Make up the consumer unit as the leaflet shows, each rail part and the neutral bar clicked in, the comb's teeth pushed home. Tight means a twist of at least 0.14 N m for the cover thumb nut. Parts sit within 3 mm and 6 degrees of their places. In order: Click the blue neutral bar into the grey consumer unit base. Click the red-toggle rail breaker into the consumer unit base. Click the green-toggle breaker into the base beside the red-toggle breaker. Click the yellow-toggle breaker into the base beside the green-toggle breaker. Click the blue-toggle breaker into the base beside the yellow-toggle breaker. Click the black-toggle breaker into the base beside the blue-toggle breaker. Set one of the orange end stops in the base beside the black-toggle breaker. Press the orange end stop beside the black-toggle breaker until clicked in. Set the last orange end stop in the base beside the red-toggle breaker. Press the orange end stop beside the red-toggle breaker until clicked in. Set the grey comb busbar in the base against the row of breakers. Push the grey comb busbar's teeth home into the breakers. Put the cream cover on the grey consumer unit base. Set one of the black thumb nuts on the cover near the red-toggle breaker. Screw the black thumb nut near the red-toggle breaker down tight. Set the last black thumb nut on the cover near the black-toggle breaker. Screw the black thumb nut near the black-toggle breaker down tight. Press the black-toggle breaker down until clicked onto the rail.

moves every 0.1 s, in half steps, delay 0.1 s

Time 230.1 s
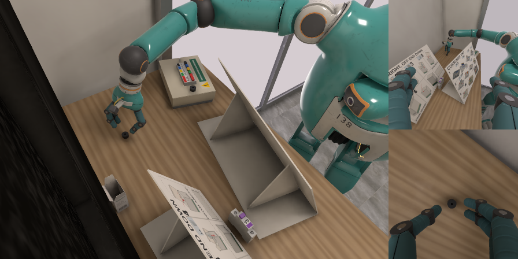C551 R458673391483598491407487534038t500471645i512526646m488527646e513613456 L606584294428540557562500578126t500575645i512426647m488426647e691617285

R498500498512488480500
R498500500506494489500t500499500
hold
hold
R500502500502500500500
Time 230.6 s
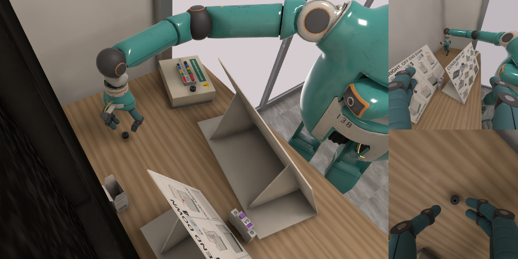C551 R458673391500600500403500525044t500469645i512530647m488530647e510615444 L606584294428539557562500578126t500575645i512426647m488426647e691617285

hold
hold
R498514502
R498528502498498502500
R498542502
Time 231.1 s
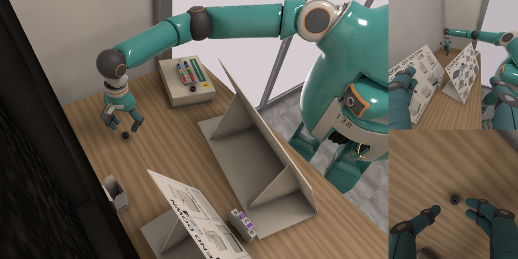C551 R458674391500600501403500525044t500469645i512530647m488530647e510616443 L606584294428539557562500578126t500575645i512426647m488426647e691617285

R498546502
R500536500
R500520500
hold
hold
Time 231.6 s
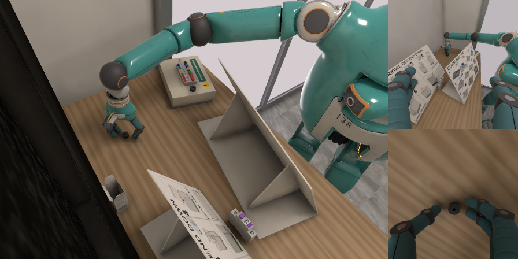C551 R458683391499600500403500524044t500469645i512530647m488530647e511620443 L606584294428539557562500578126t500575645i512426647m488426647e691617285

Rt500504500i500496500m500496500
Rt500505500i500495500m500495500
Rt500505500i500495500m500495500
Rt500505500i500495500m500495500
Rt500505500i500495500m500495500
Rt500505500i500495500m500495500
